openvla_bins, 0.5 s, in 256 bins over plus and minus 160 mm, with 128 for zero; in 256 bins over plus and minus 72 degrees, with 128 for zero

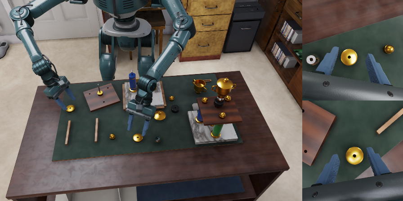R -392 11 1138, 33 73 60, -39 69 -61, 57. L -61 126 1016, -22 92 33, -91 -31 28, 57. Base. Camera 925, -1 -66 -76

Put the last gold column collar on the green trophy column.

127 143 146 128 128 128 131 128 128 128 128 128 128 132 128 128 128
